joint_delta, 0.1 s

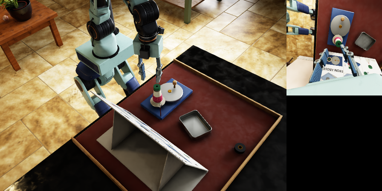R joints 0 13 -14 92 3 76 48, 479 -97 1123, 0 0 -100, 89 45 0, 50. Torso joints 341. Base. Camera 1051 -626 1853, -52 44 -73, 70 71 -8

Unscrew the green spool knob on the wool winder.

R490521504474509502535500 B500500500
